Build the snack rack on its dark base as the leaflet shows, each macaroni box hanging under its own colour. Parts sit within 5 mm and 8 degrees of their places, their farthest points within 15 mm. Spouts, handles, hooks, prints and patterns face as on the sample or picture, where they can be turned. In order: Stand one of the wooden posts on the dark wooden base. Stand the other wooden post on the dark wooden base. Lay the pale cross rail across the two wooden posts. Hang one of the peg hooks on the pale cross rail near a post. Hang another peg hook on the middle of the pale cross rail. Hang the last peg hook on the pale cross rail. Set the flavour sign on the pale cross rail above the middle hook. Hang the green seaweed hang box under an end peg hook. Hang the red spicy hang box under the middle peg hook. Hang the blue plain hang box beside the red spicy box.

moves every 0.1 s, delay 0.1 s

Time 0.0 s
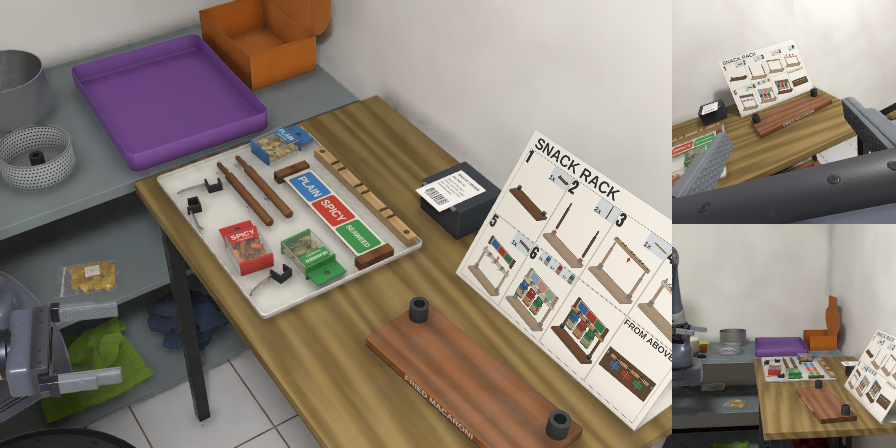C542 R431713428597509523524494403110e361637459

hold
B503498500
B512493500
B524487500
B535481500
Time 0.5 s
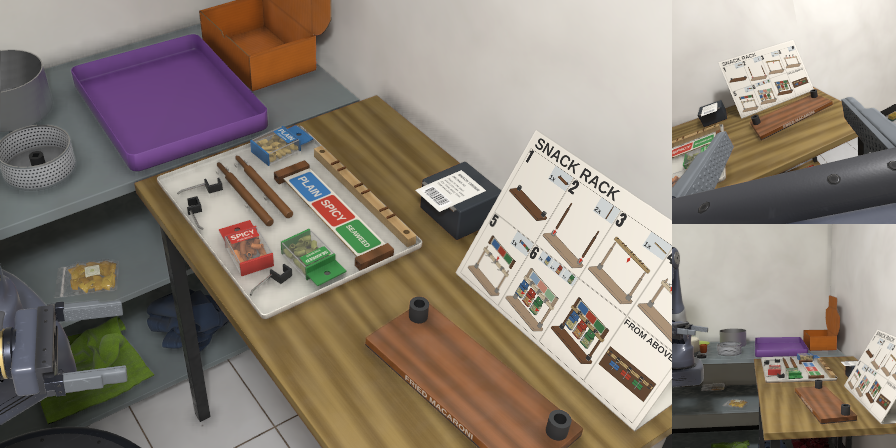C542 R434712429597509523524494403110e363637460

B544476500
B550472500
B553470500
B554470500
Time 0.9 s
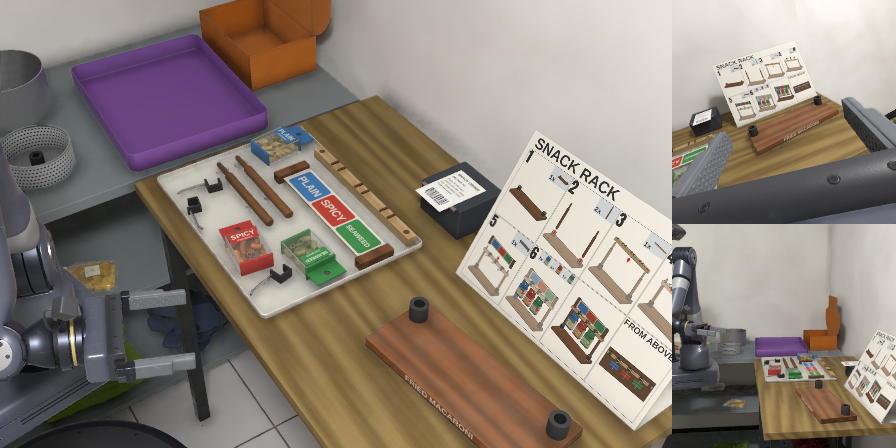C542 R456713434597509523524494403110e383637465

B552471500
B547474500
R500500500 B537479500
B528484500
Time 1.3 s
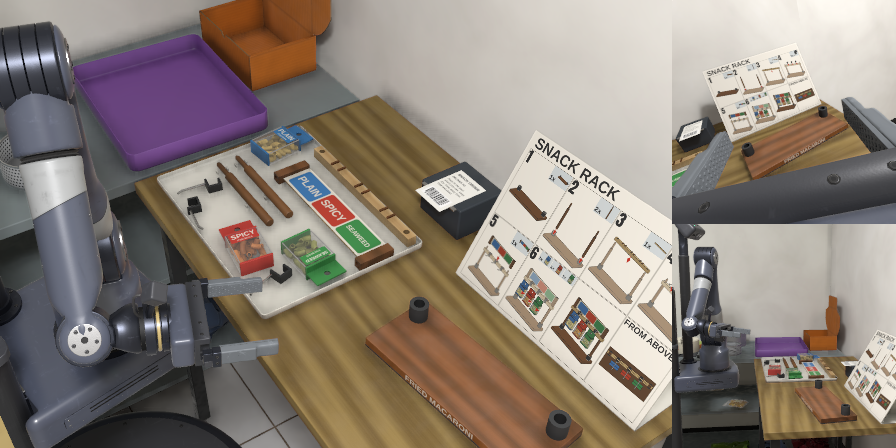C542 R480713440597509523524494403110e408637471

B517490500
hold
hold
R501502509498497503460 B500500500
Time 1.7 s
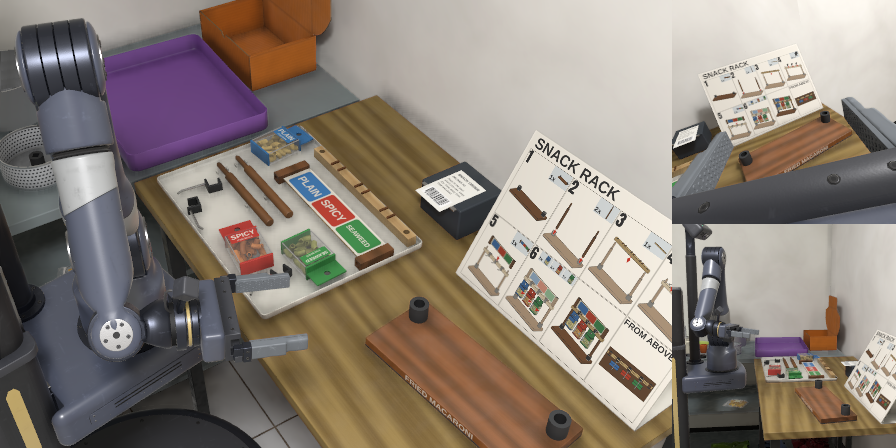C542 R487713442597509523524494403110e417637473

R507506518496493507460
R509508525494491511460
R507509528493490513460
R505510530491490513460
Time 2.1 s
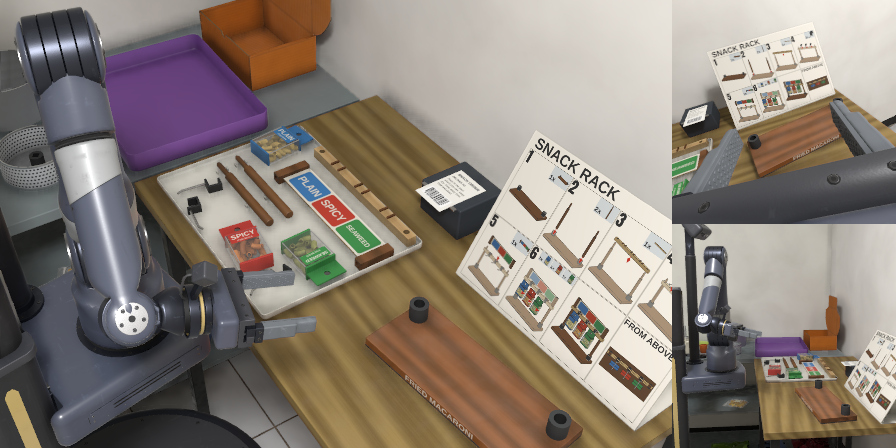C542 R490715450592522532535492407084e416636478

R503511529491491512461
R502511528490491512500
R501511529490490512500
R500511529489490512500
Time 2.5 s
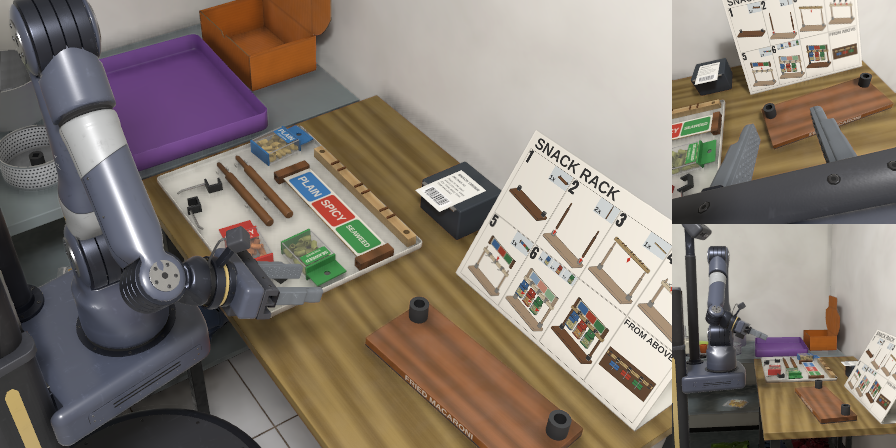C542 R491720462581544540550486414048e412635489

R499512528489490511500
R498512529489490511500
R497511529489490510500
R497510530489489509500
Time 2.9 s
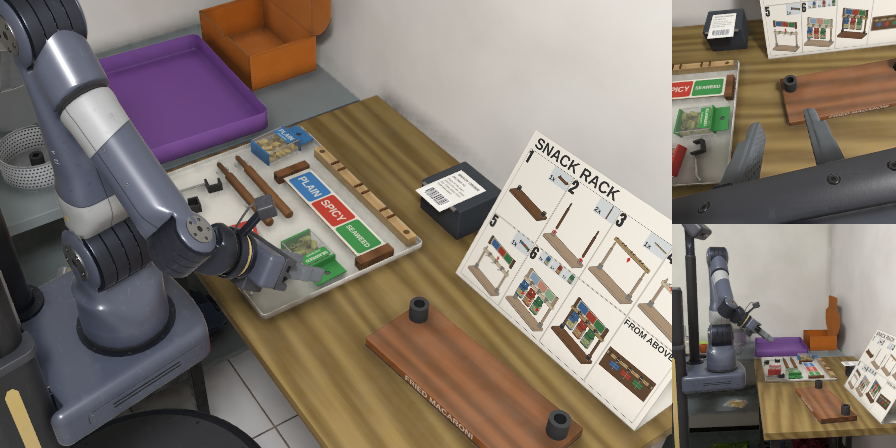C542 R491725475566563542564483425040e405636496

R497510530489488509500
R497510531489487509500
R497510533490487508500
R496510535491487507500
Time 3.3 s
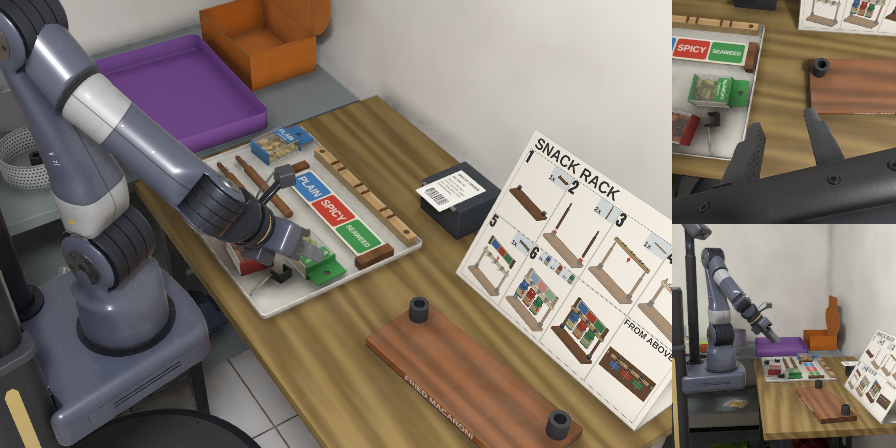C542 R489730489548578540579481442040e398636496

R495511535491486507500
R495511537491485507500
R494511537492485507500
R493511538492485507500
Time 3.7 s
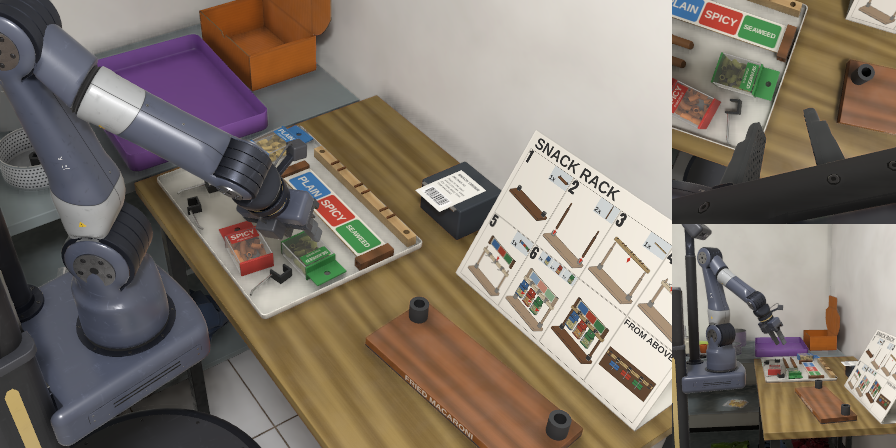C542 R487734505532587537591483463040e398636491

R491511538492485507500
R490511537491486507500
R489513538491486507500
R488513536491486506500
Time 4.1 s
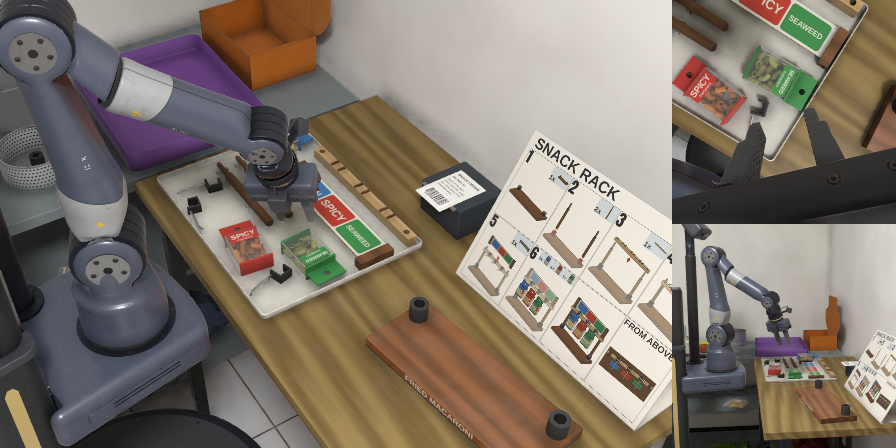C542 R483739521515594529598489485040e406635488

R487513536490486506500
R486513536489486506500
R485514534489487505500
R485514534488488504500
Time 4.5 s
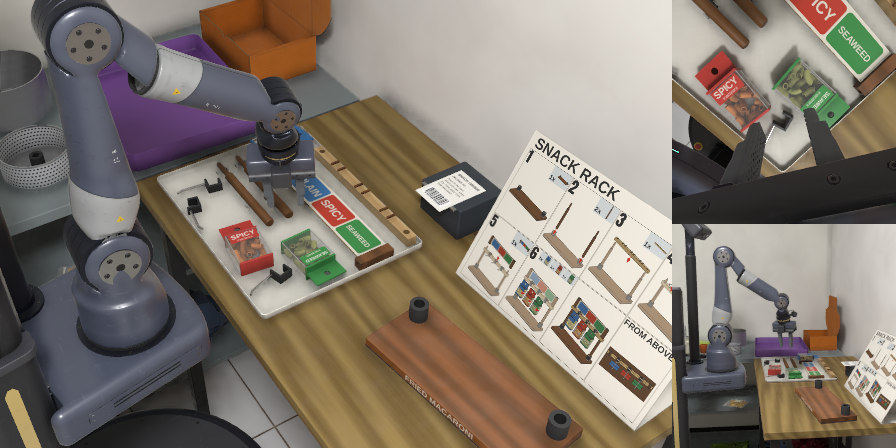C542 R478745537502599515600497507040e418635492

R484514534487488502500
R484515534487488501500
R483516534487488500500
R483515533487488499500
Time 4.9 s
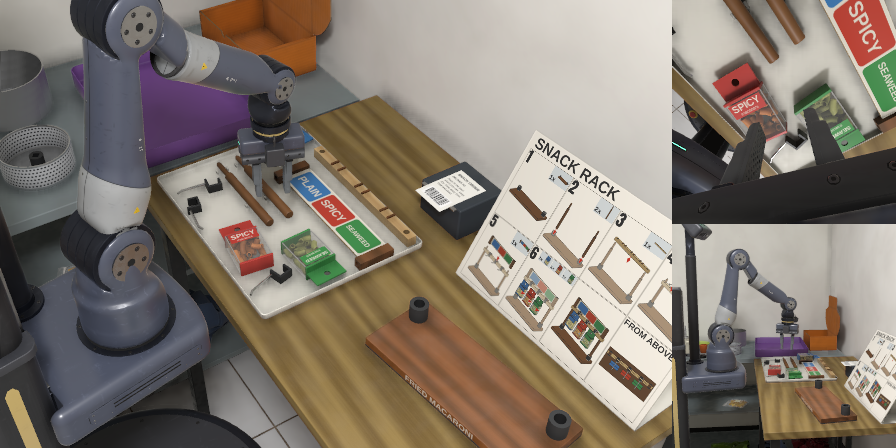C542 R471752553498600495597503525040e428638505

R482515533487489497500
R482516534487489495500
R482516535487489494500
R481516535488490492500
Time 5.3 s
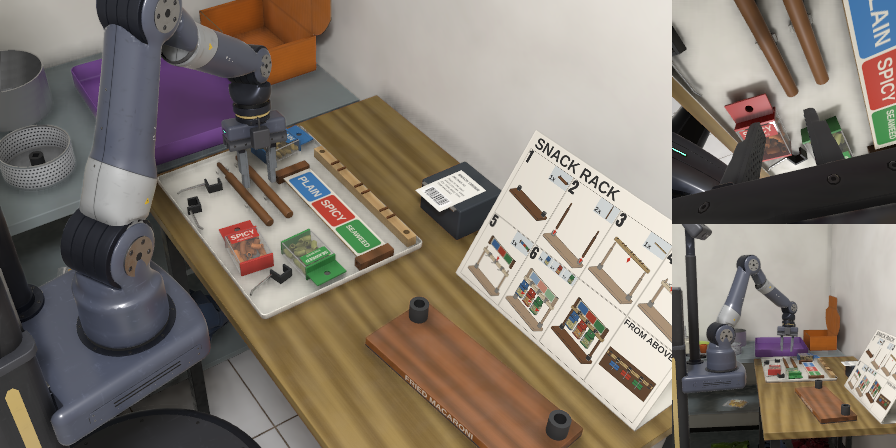C542 R463759567506597475591505541040e431644524

R480516536489490491500
R483515532491492491500
R487513525494494492500
R493507513497496496500
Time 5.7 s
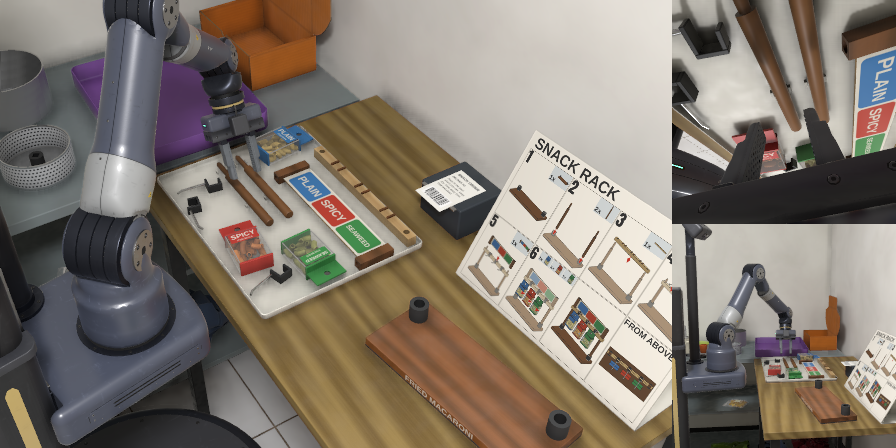C542 R455766582523589461586500552040e427654543

hold
hold
hold
hold
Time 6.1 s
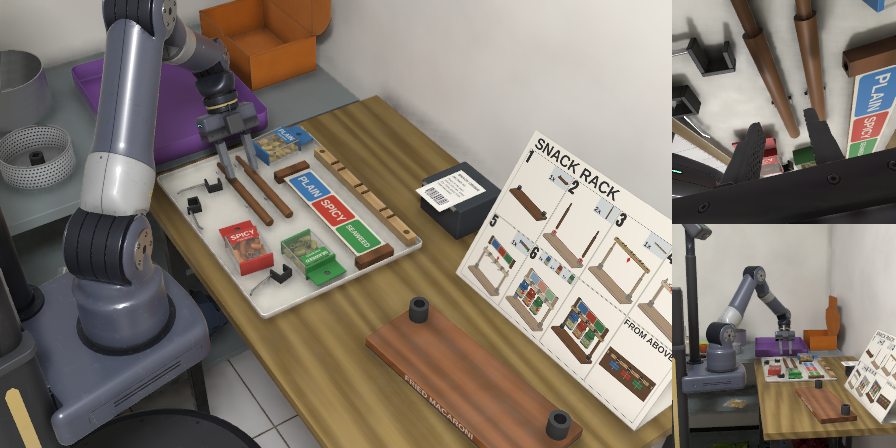C542 R454767585526588461584499554040e425657547

hold
hold
R501499498
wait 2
R500499499
hold
R500505498
R500516495
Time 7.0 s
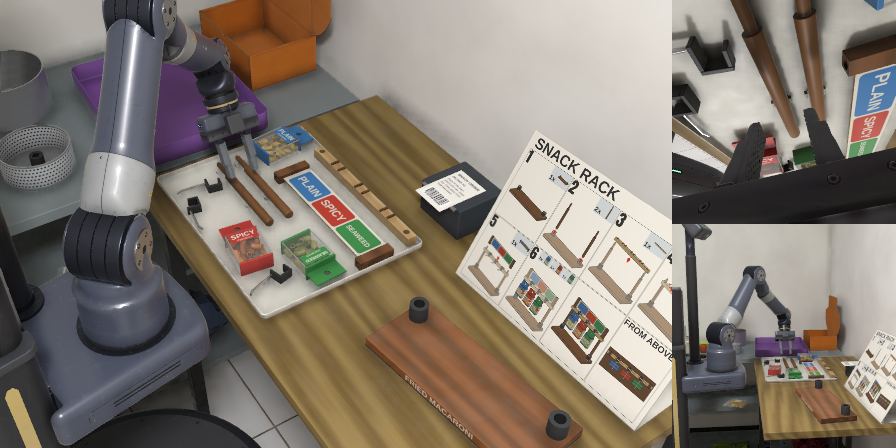C542 R454767584526588461584500554040e425657547

R500523495
R501524497
R501521499
R500516499
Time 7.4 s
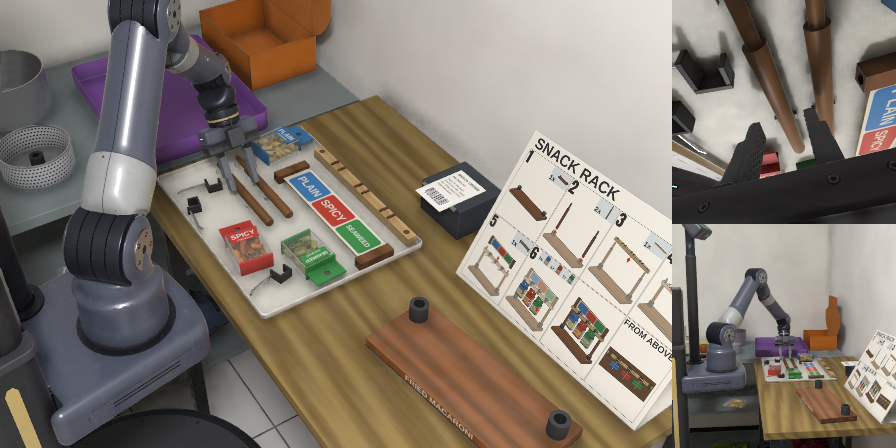C542 R454776583526588460584500554040e426661551

R500510499
hold
R500500499
R500499499500500500460
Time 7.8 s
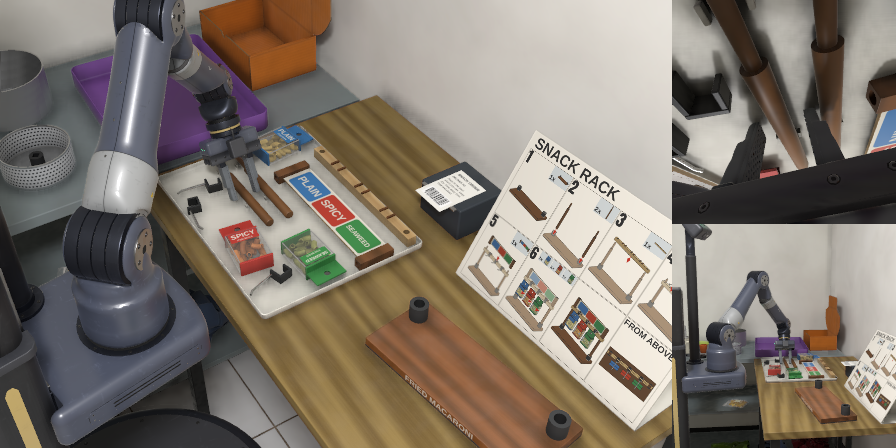C542 R454781583526588461584500554040e426663554

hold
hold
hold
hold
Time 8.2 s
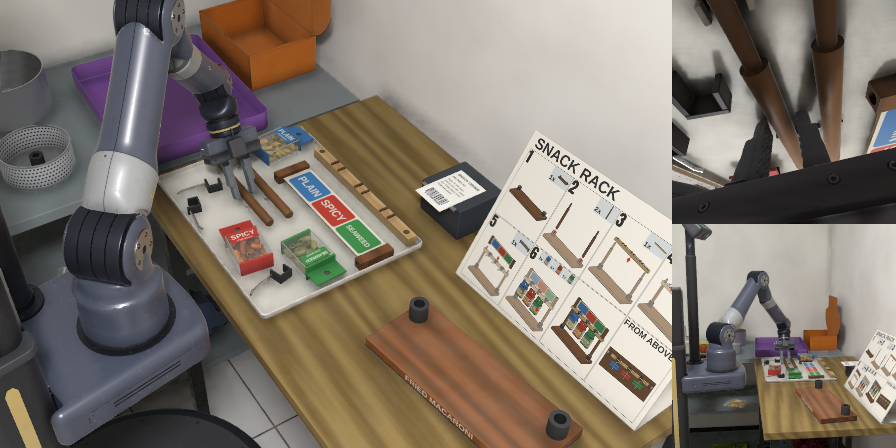C542 R454781583526588460584500554022e426663554

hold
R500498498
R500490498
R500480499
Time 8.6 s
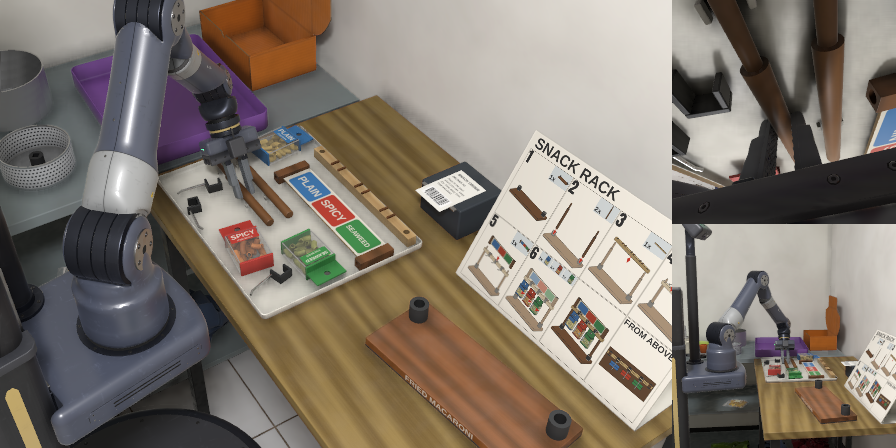C542 R454780583526588460584500554017e426663553

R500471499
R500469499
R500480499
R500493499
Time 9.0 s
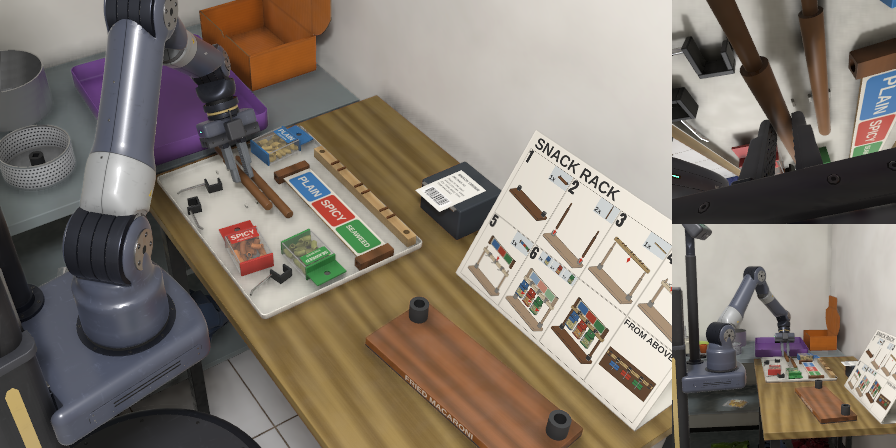C542 R454769583526588461584499554018e425658548

hold
hold
R512493494503503504500
R524486488505505509500
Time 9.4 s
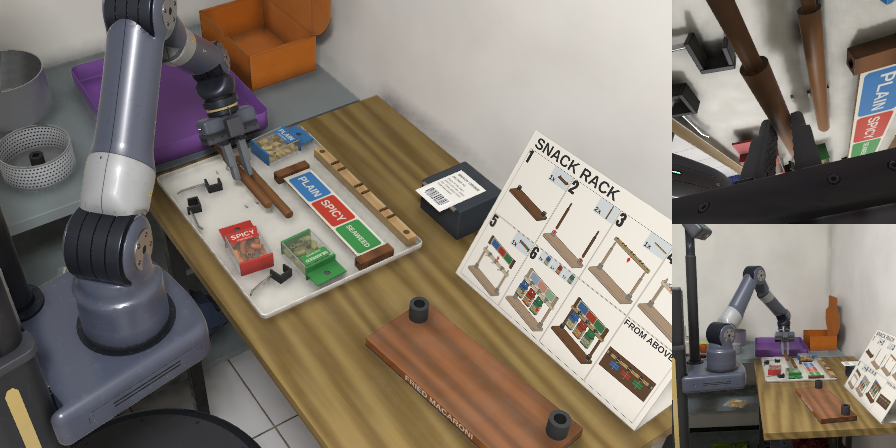C542 R454768583525588461584500554017e425657547

R532483482508507512500
R536484478510507513500
R538484476512507513500
R538485476513507512500
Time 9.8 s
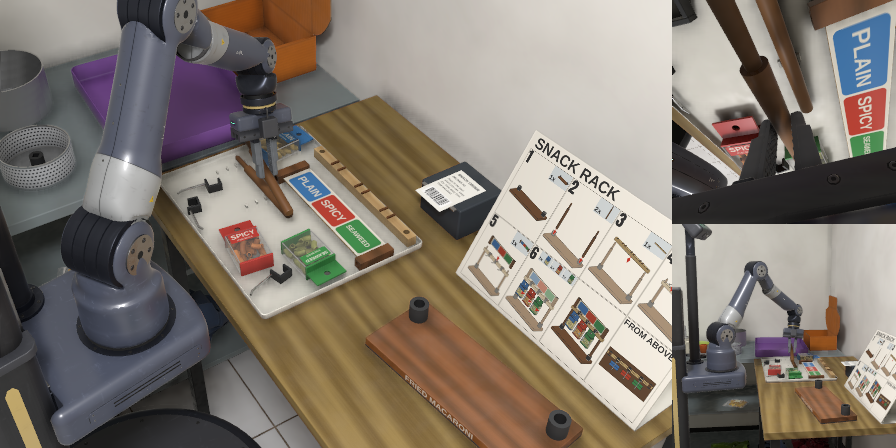C542 R469761575505596471589509545017e434651536

R538485475514508510500
R538485473514508509500
R537486471515507507500
R536486470516507506500
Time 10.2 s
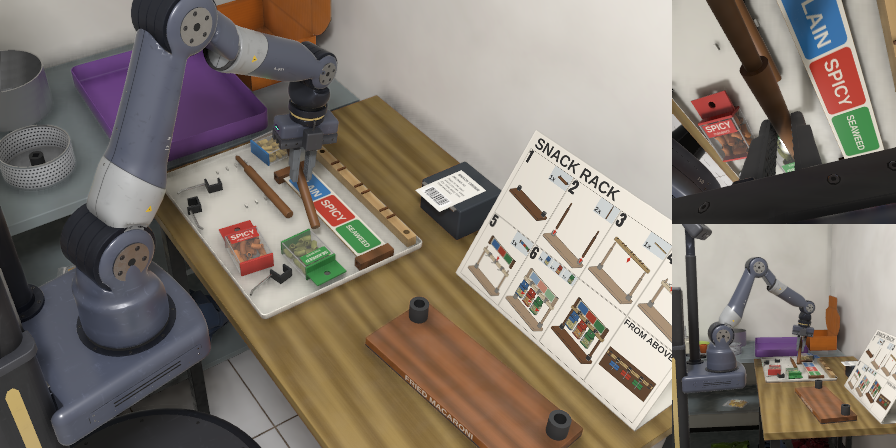C542 R486755564487599493592515538017e443647522

R535486469517507505500
R534487468517507504500
R534488466517508502500
R532488465517508501500
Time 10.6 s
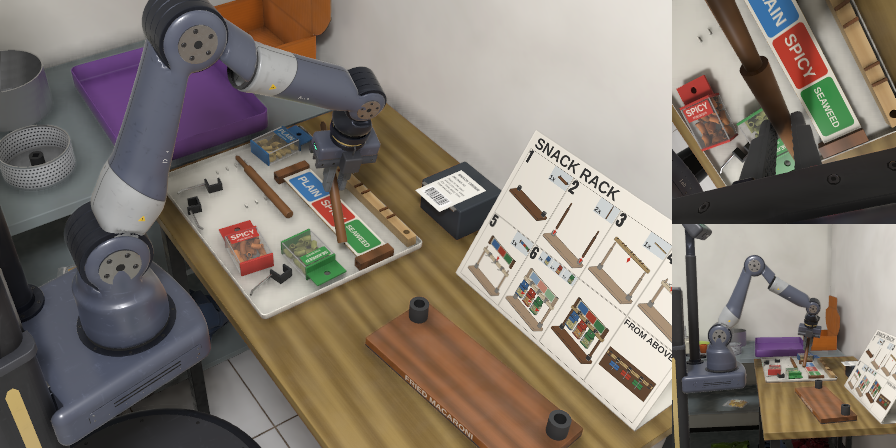C542 R501749550481596520594512531017e449645509

R530489464517508500500
R529490464517508500500
R528490464518508499500
R526491463518508497500
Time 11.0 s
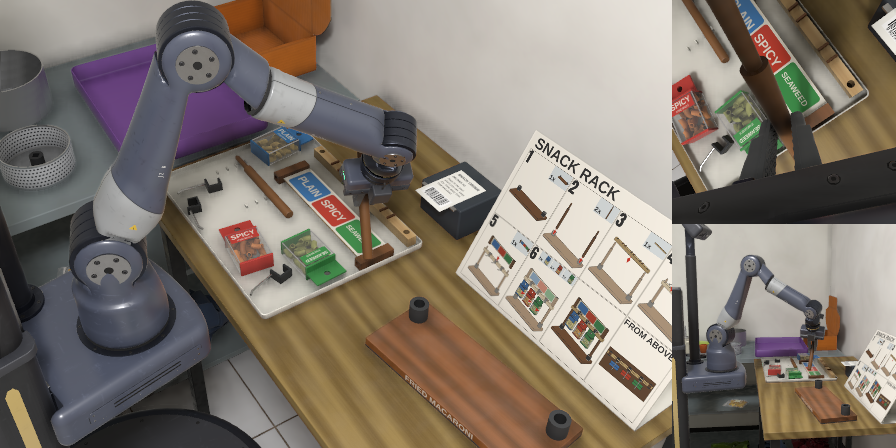C542 R514745535484587546597506521017e453645498

R523492464517508496500
R521493464516508496500
R520494463516508495500
R519494463516508495500
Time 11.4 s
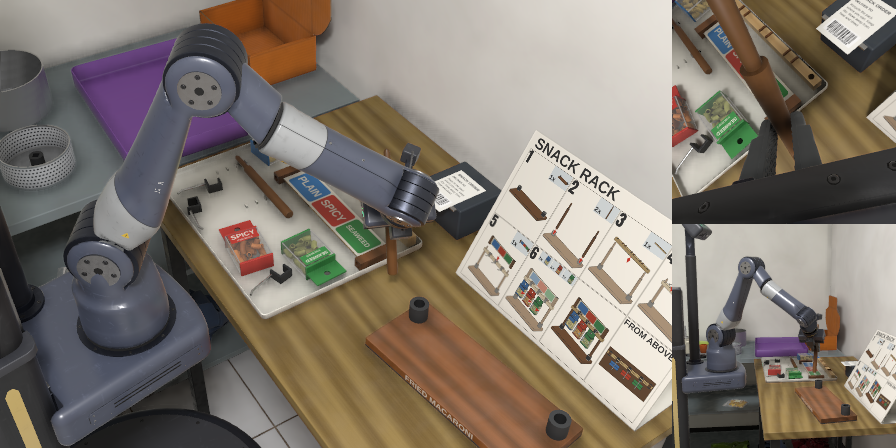C542 R524741519496573568599496510017e458647486

R517495464516508495500
R515498464516508494500
R511501469514508494500
R508503476511506495500
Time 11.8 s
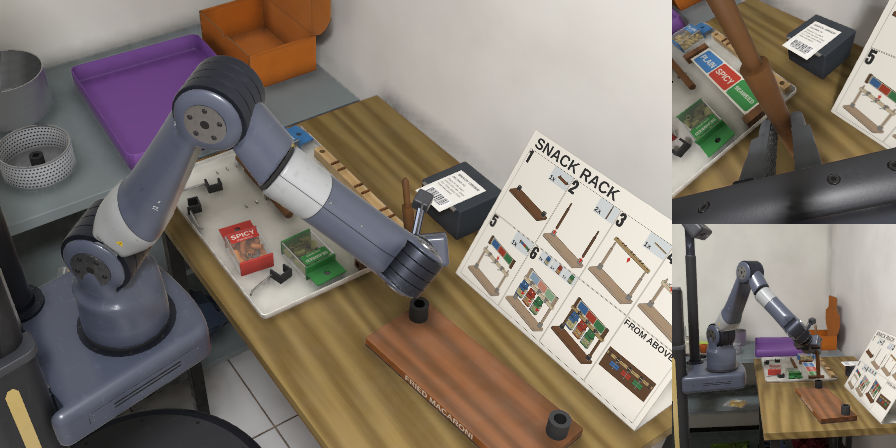C542 R532740503511554583599487496017e463652475

R504502487506503498500
R501501496
hold
hold
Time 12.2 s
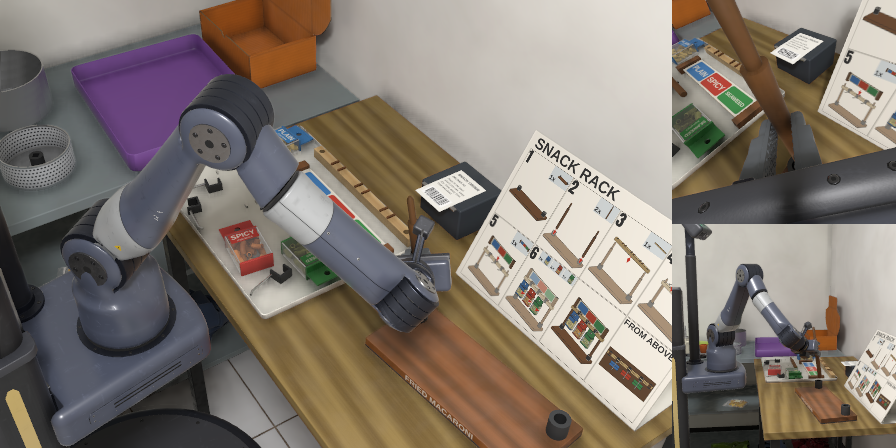C542 R533741498516547587598485490017e466655469

hold
hold
R499500501
R498500502
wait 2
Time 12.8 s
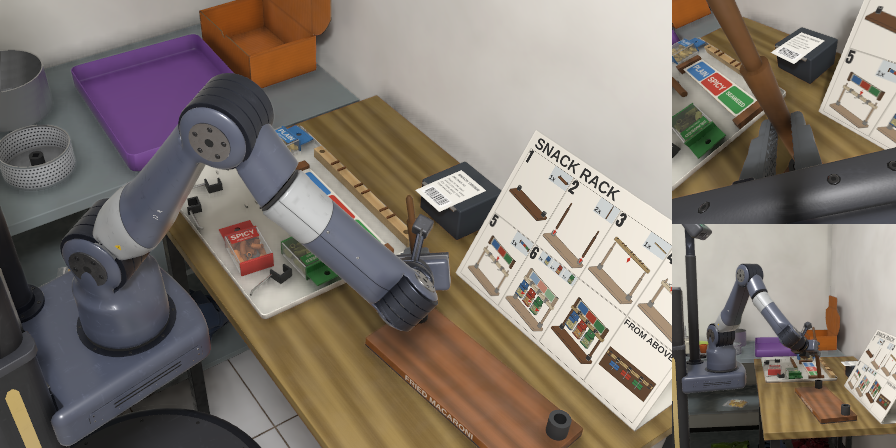C542 R533741498516547587598485491017e466655469

hold
R500505500
R500511500
R499511501
R498506501
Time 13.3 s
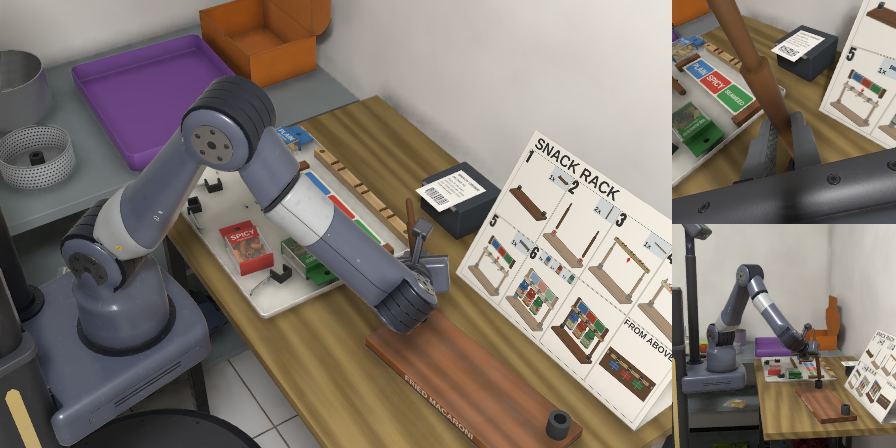C542 R533744498516547587598485491017e467656469

R496503501500501501500
R494504501500501503500
R500505501500500507500
R507505500500499511500
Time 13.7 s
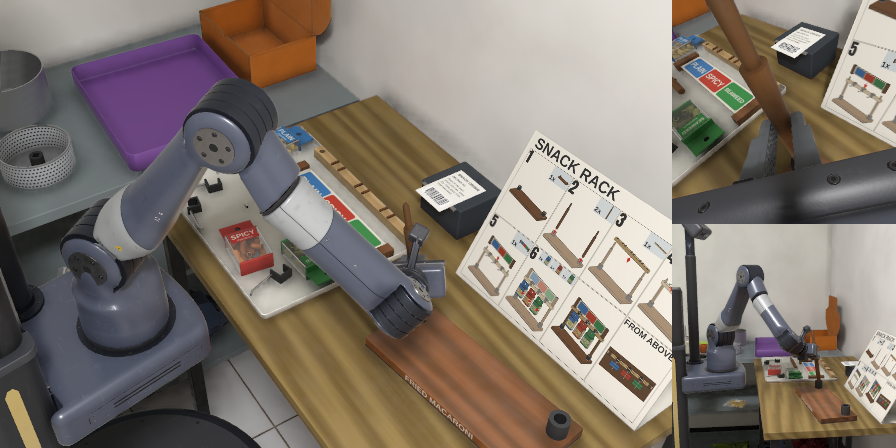C542 R532745498516547587598485489017e467656469

R510508500500499512500
R508511500500500509500
R505510500
R502509501
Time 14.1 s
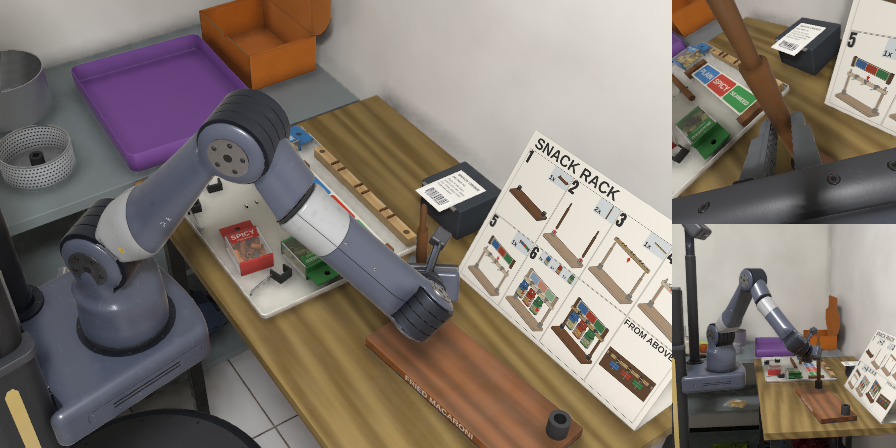C542 R535746498509547588600499490017e472660468

hold
hold
R500516502497500501500
R501523502
R501528502496501502500
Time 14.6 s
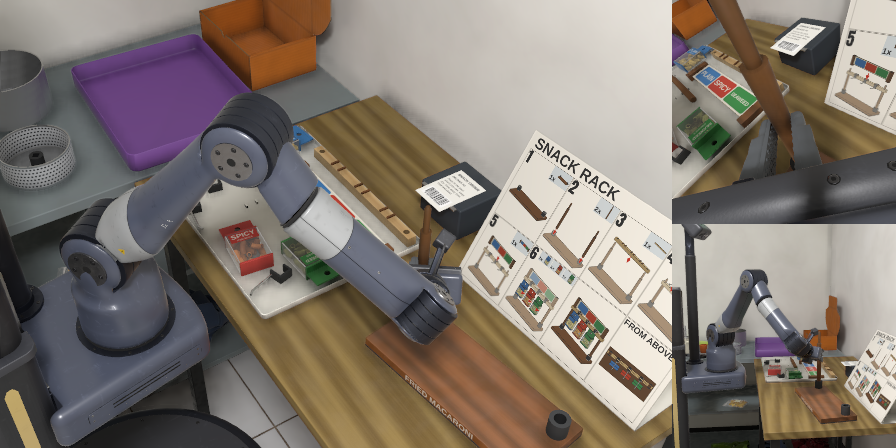C542 R536747498509546588600500490017e473661468

R501527502
R500521501
hold
R500512501
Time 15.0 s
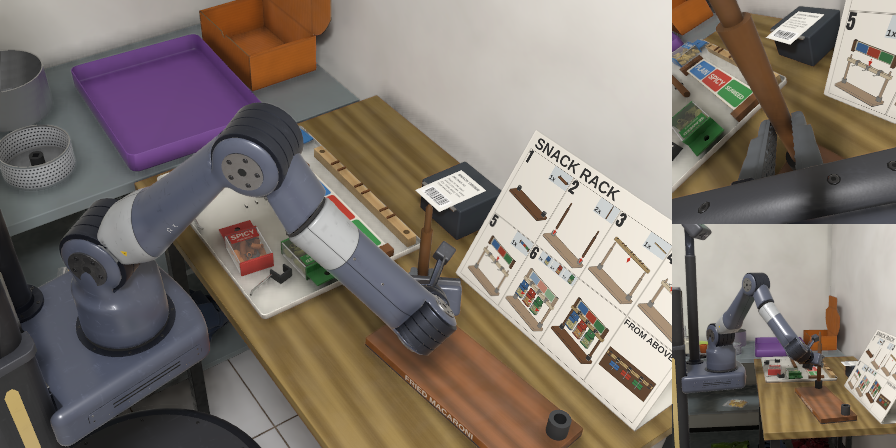C542 R536753498508547588599501490017e476665467

hold
R500510501
R499505501
R498500500496500501510
R498499500497500500507
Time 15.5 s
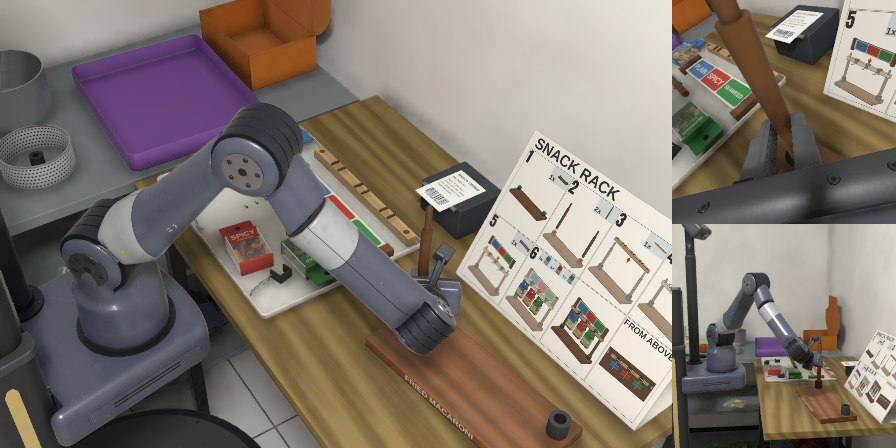C542 R536753498509548587599501490017e476664467

hold
R499499500
R499497500
R499488500
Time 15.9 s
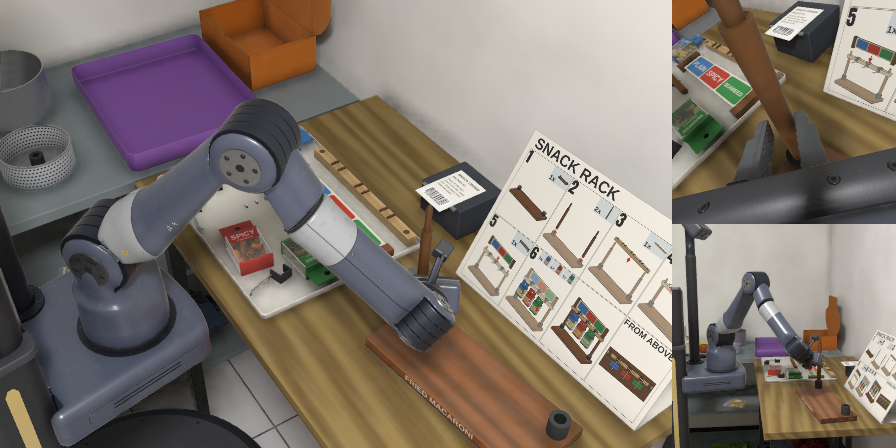C542 R536753498509549587599501490024e475663467

R500477501
R500467501501500500500
R500461501
R500458501501500499500
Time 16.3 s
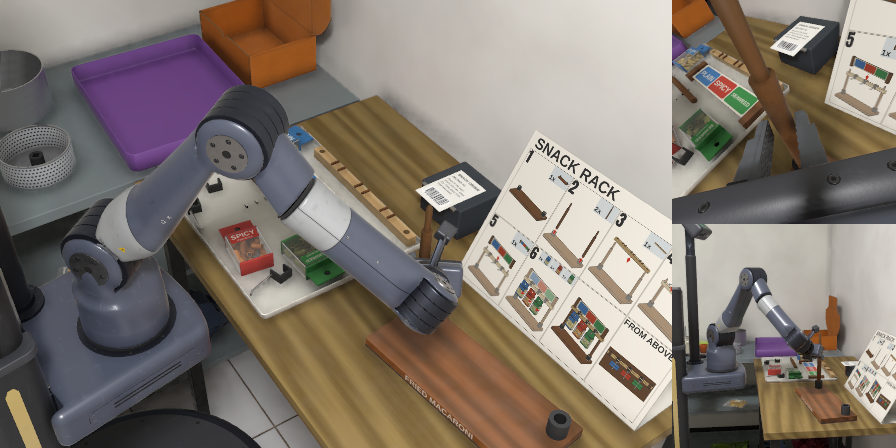C542 R536742498509549587599501490024e471659469

R500459501501500499500
R500466501502500499500
R499474501
R500485501
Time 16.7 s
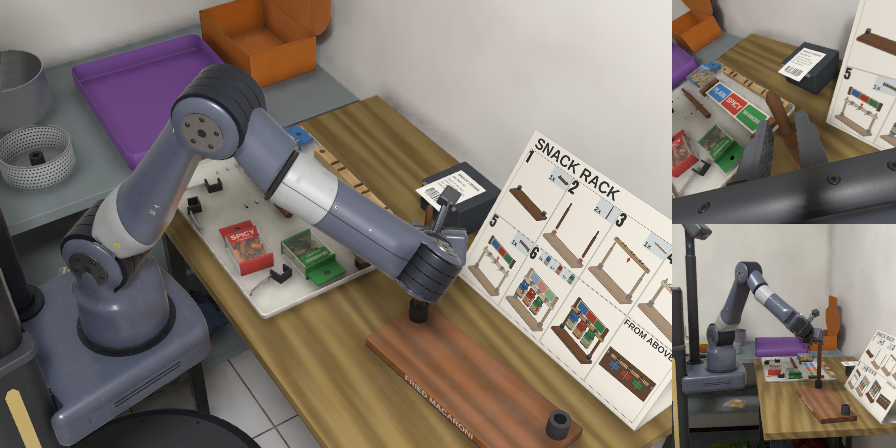C542 R536726499509547588599500489024e464653471

hold
hold
R499500500500500500486
hold
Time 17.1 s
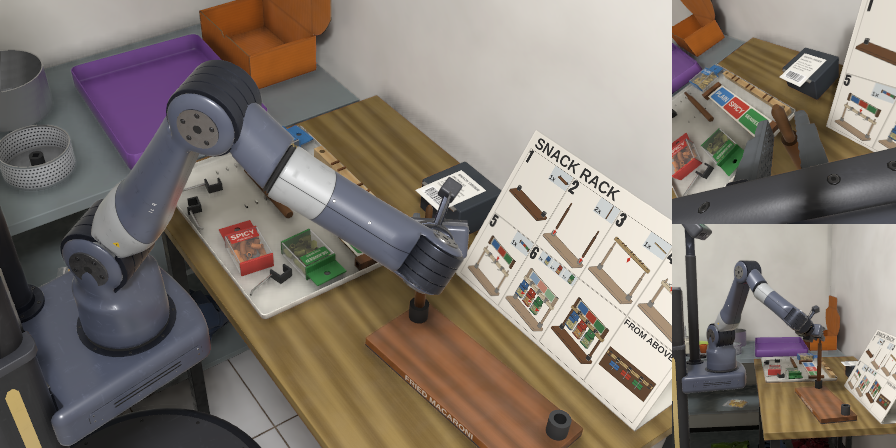C542 R536723499509547588599500489024e462652472

hold
hold
R499502500
R500508501
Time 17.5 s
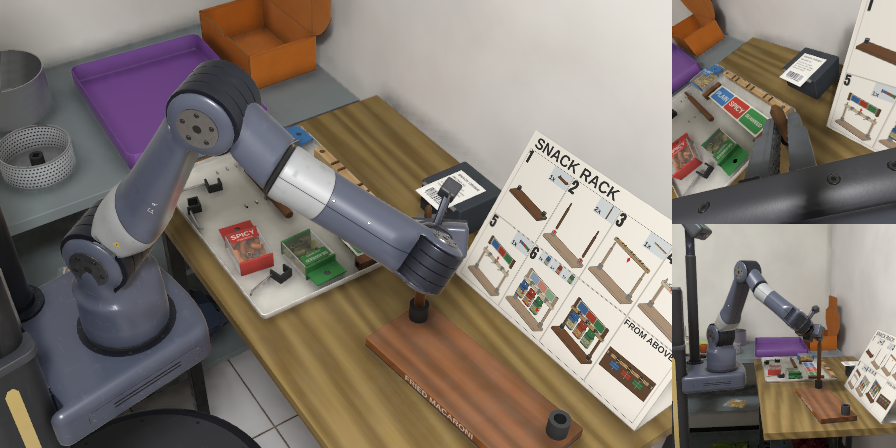C542 R536723499509547588599500489010e462652472

R500516501
R500522501
R499524501
R499531501
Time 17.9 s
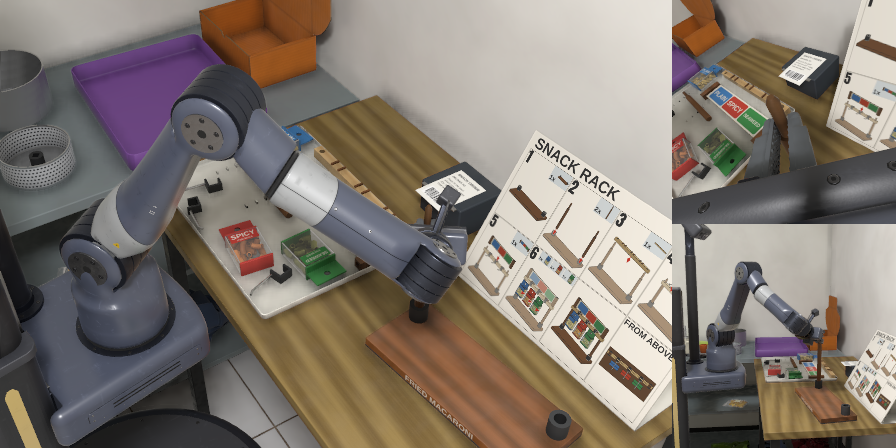C542 R536727499510545589599499489011e464653471

R500532502
R500526502
hold
hold
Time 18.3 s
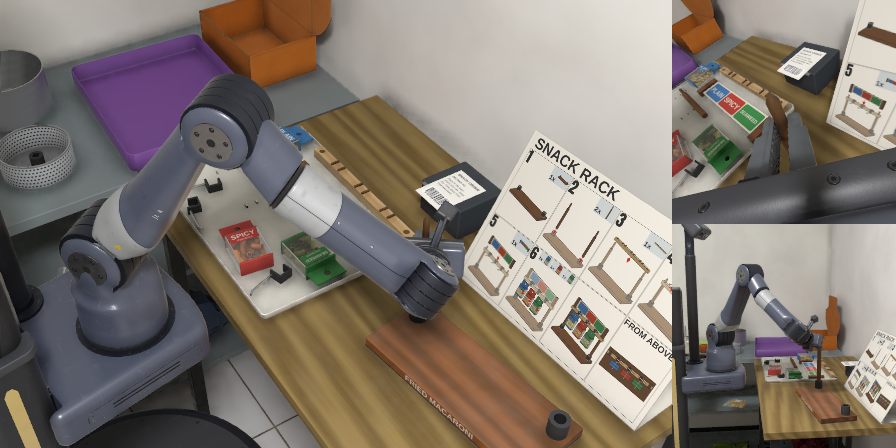C542 R536732499510544589599499490011e467656470

R500509501
R500502500496500501516
R500501500
hold
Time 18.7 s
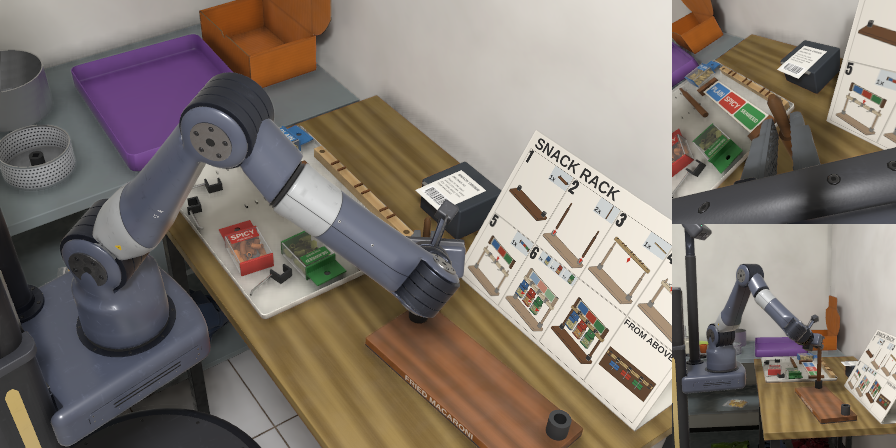C542 R536732499509545589599500490020e466655470

hold
R499498499
R498493489
R497488479
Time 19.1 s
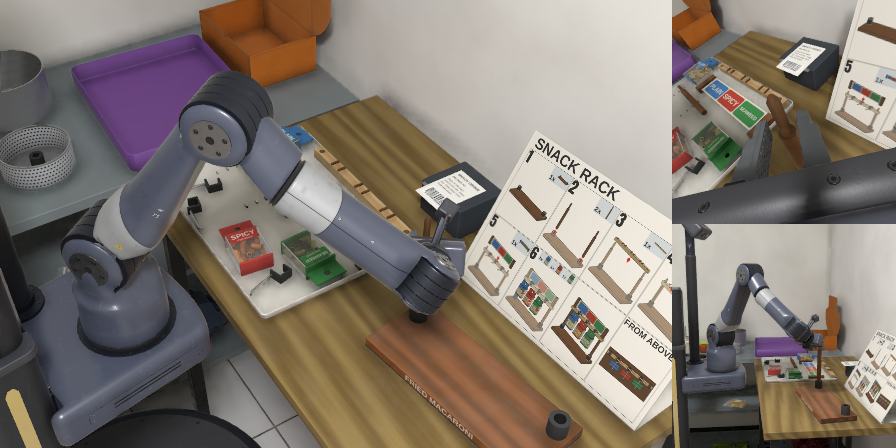C542 R536732498509547588599500490027e466655470

R497482475498499500500
R498477480496498500500
R498469499491496499500
R496465519487493500513
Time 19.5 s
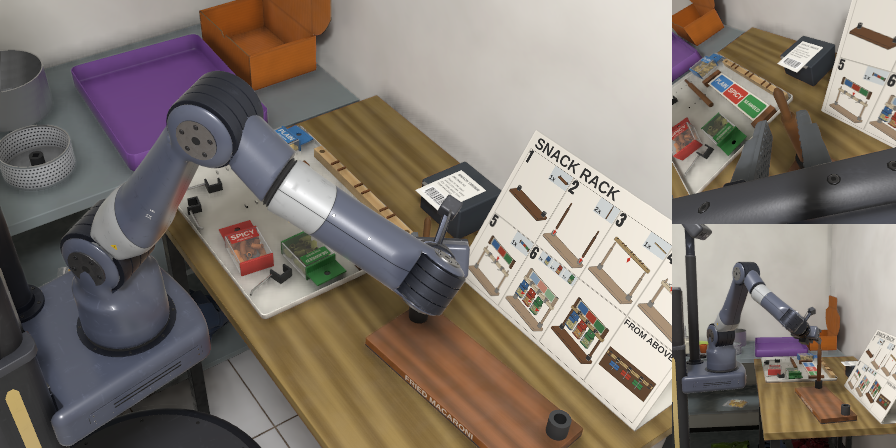C542 R535723489508551586600499492027e463653468

R493469533484492502500
R491477538483493503500
R489486540484494504500
R486493541484493505500
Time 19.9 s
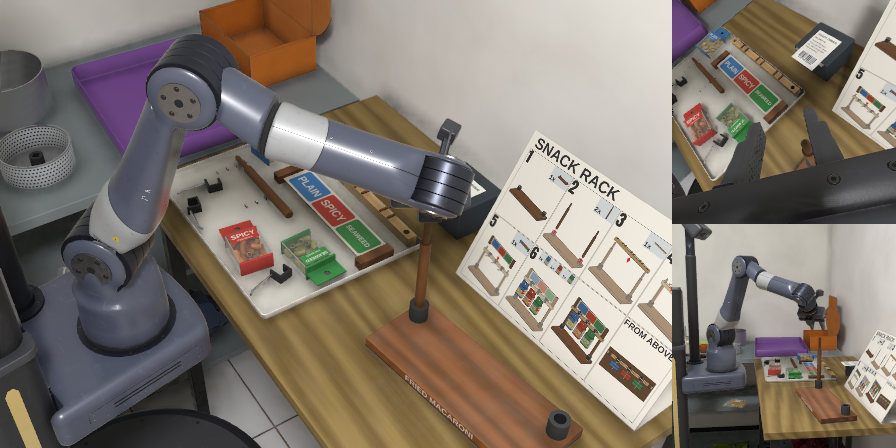C542 R532711503497570572600501502040e455647478

R484500541484494506500
R483505540484494506500
R481510540483494505500
R480514538483495505500
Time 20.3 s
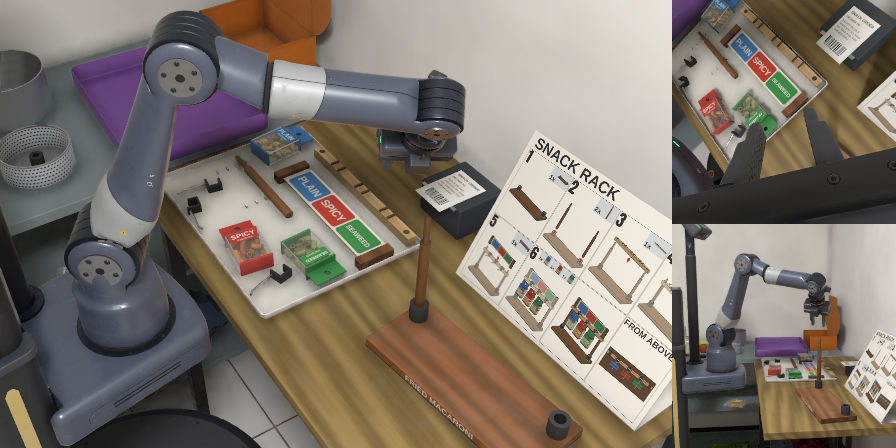C542 R526712521485584552599512510040e452644488

R479517536483495505500
R478519535483494504500
R477520533484494502500
R476522532484494501500
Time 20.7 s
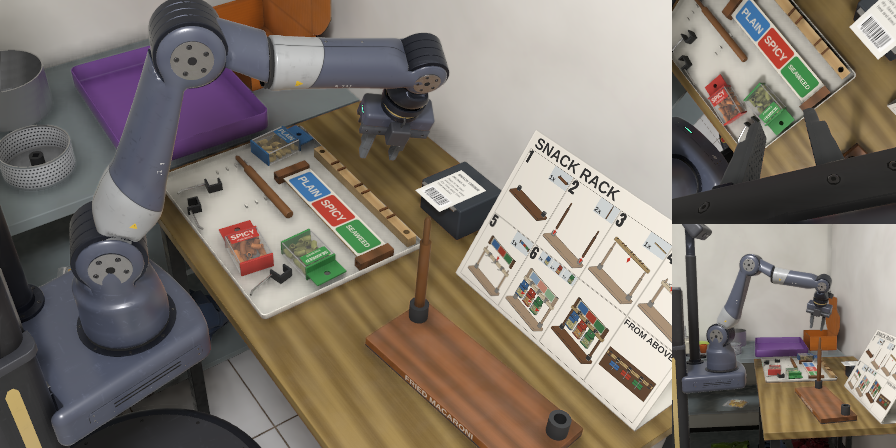C542 R516720537476593526597521514040e451644499

R475524532483494501500
R475525530483494500500
R473525529483493498500
R473525528484493497500
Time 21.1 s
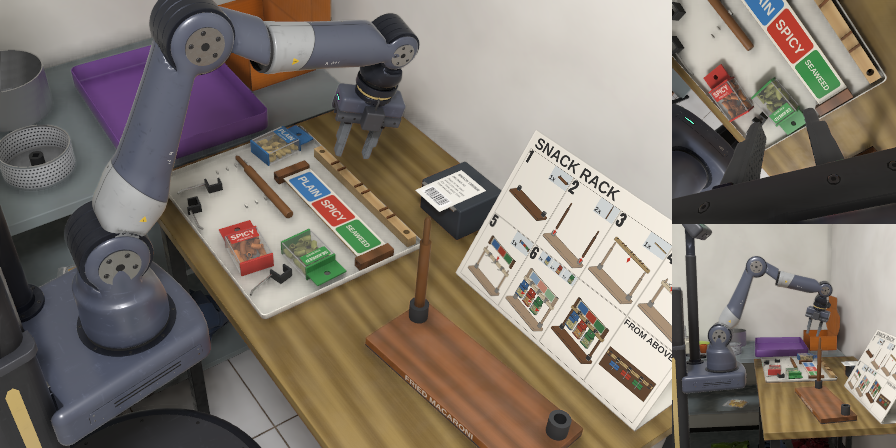C542 R506731551475597499595525517040e451646510

R473524527485492496500
R472526527485491494500
R472525526486491493500
R472524525487491492500
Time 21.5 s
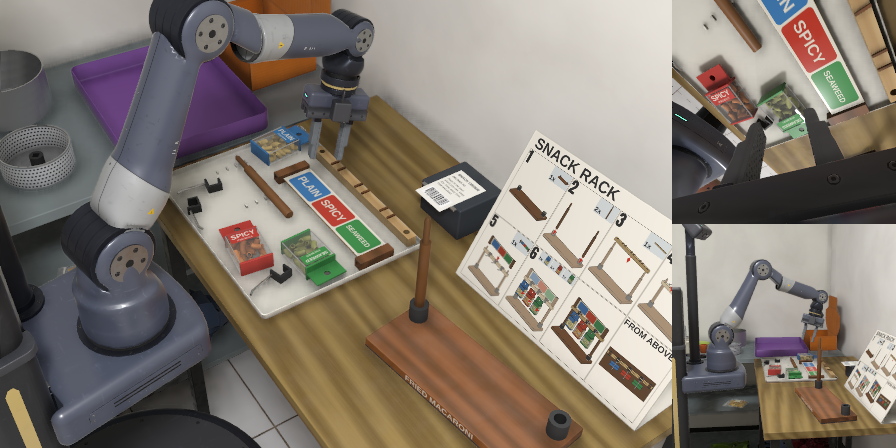C542 R494742563484595474595523523040e448650523

R471524525488490491500
R469524526489490490500
R469524526491489490500
R468524525492488489500
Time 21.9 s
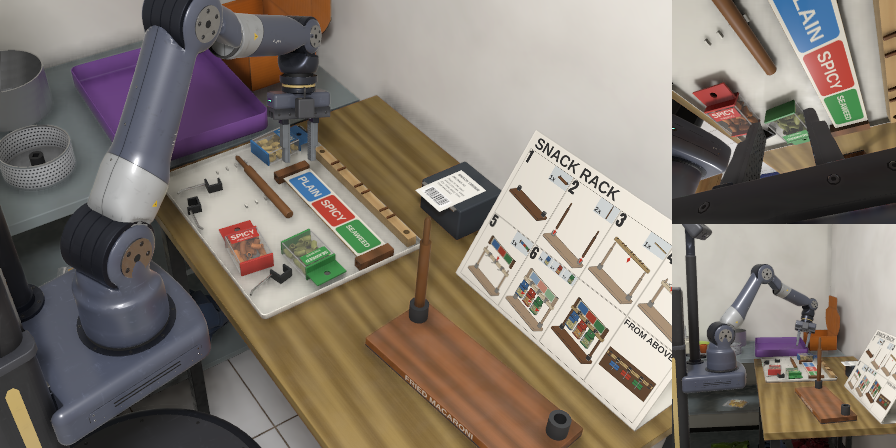C542 R481752575502590456593515534040e443655537

R467524526494488488500
R468523525496489489500
R473521521497490491500
R480518516499492493500
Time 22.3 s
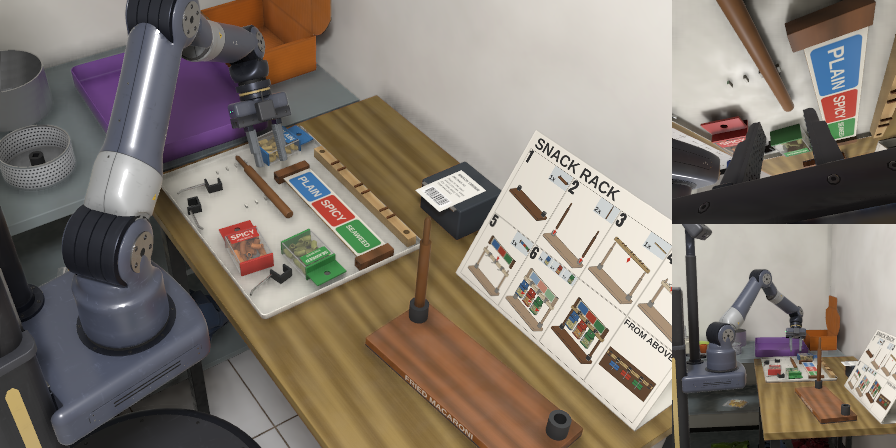C542 R467763586525583450587503549040e433661550

R489510508
R497503502
hold
hold
